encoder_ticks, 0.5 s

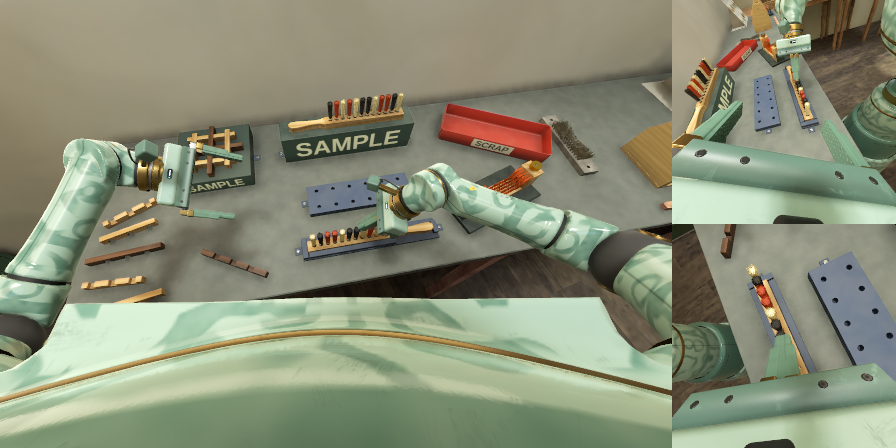R joints 37 38 -69 101 -131 62 -55, 366 -73 102, 4 55 -83, 100 -5 2, 0. L joints 9 40 -9 100 130 -94 109, 388 208 241, 8 -89 -44, -92 11 -38, 110. Torso joints 511. Camera 81 0 678, 45 -1 -89, -1 -100 0
2466,2484,1266,3192,563,2759,1423,0,2152,2508,1947,3183,3529,983,3292,110,511

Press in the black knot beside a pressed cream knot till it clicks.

2478,2452,1248,3193,521,2783,1467,0,2154,2508,1946,3184,3529,983,3294,110,511
